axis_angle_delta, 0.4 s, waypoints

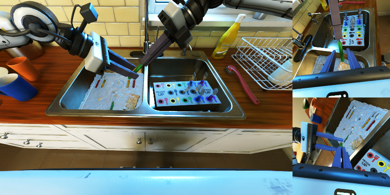R 478 4 283, -13 70 -71, 38 -63 -68, 4. L 468 53 245, 29 -66 -70, -95 -29 -12, 40. Base. Head 0 52. Camera 145 0 489, 61 0 -79, 0 -100 0

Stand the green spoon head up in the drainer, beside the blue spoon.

right position: -1.1 -2.9 -0.2; rotation: -0.87 0.03 -0.49 8.3; gripper: 0.0
left position: -0.9 3.2 0.3; rotation: 0.26 0.52 0.81 8.5
base: 0.0 0.0 0.0
